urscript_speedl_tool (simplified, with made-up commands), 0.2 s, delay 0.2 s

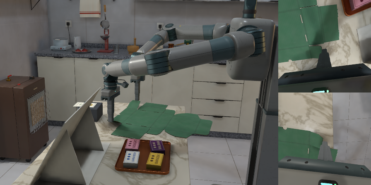R -1 547 1766, 0 100 1, 34 -1 94, 0. L -134 547 1397, 0 100 -1, -34 -1 -94, 0. Base. Camera 595, 1 28 96, 100 -2 0

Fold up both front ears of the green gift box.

right: speedl(in_tool([0.001, 0.044, 0.117, 0.00, 0.00, 0.00]), a=5)
right: rq_move(255)
left: speedl(in_tool([0.001, 0.050, 0.116, 0.00, 0.00, 0.00]), a=5)
left: rq_move(255)
set_base([0.000, 0.000, 0.00])
